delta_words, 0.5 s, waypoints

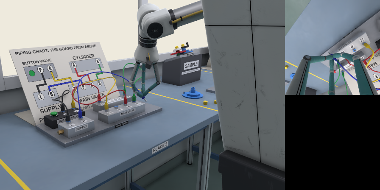R 3 283 948, -7 95 31, -90 -20 39, 2, tips 0 -4 195, 9 2 197, -9 2 197. Base. Camera 1187, 0 29 96, 100 -1 0

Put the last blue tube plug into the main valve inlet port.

R left 62 up 15 near 7 tipaway 10 cw 16 tipleft 32 open 13t500510496i476490489m524490489 B500500500
